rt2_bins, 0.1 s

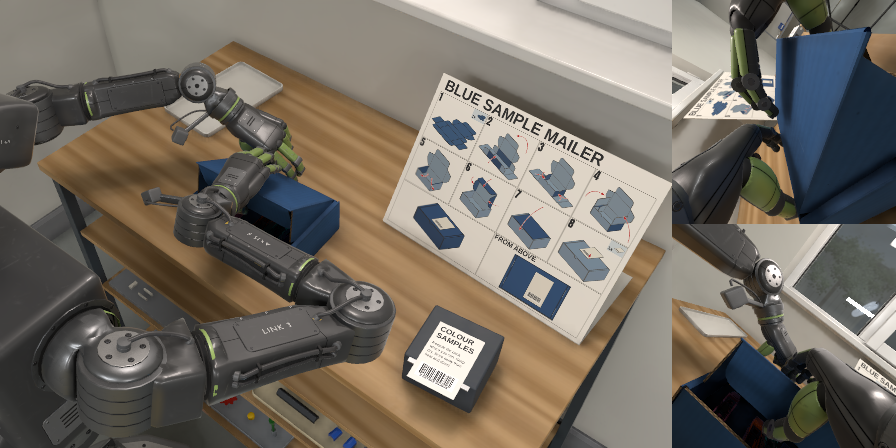R 510 -6 112, 52 15 -84, 81 23 54, 69, tips 15 4 124, 21 88 125, 4 88 125, -12 87 122, -28 89 109. L 615 27 61, 30 -13 -94, -4 99 -15, 80, tips 15 1 125, 24 -94 125, 6 -94 125, -10 -41 66, -22 -39 59. Base. Camera -131 -680 999, 54 41 -73, 60 -80 0

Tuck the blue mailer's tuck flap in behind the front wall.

0 127 128 128 127 132 128 61 128 127 128 128 128 128 128 128 128 128 128 128 128 129 127 128 128 128 128 128 128 43 128 128 128 128 128 128 128 128 128 128 128 128 128 128 128 128 128 128
